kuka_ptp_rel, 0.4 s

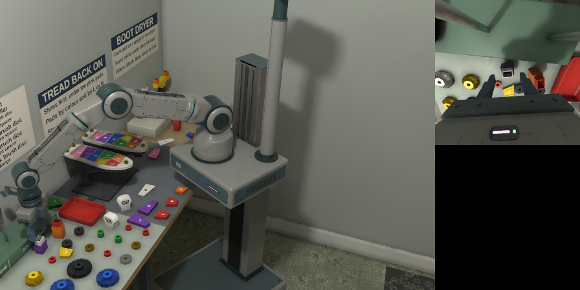R joints 14 65 5 62 -5 53 43, 709 -132 83, 0 1 -100, -79 -61 -1, 54. Torso joints 587. Base. Camera 1102 1142 1174, -58 -62 -52, -74 67 3

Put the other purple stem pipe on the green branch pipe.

PTP_REL {A1 -0.25, A2 3.91, A3 -0.24, A4 -1.25, A5 -0.08, A6 -2.64, A7 -0.47}
GRIP(44.7)
